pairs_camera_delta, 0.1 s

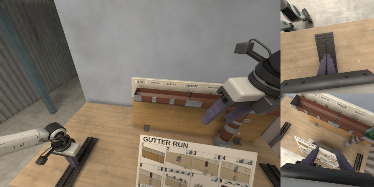R 244 81 359, -4 61 79, 99 -5 9, 70. L -341 371 595, 0 84 54, -98 -10 15, 3. Base. Camera 658, 0 -84 -54

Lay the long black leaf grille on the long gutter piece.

R: position x=+0 y=+0 z=+0 | L: position x=+0 y=-5 z=-4 grip=-3 | base forward=+0 left=+0 turn_left=+0.0
